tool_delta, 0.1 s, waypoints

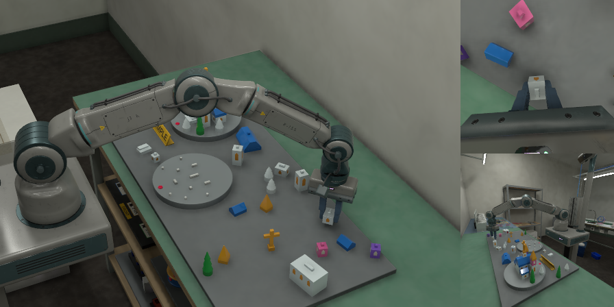R 250 1186 1294, 0 100 0, -93 0 36, 25. Base. Camera 2052, 0 61 79, 100 0 0

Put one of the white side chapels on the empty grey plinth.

R490558460500499515475 B500500501
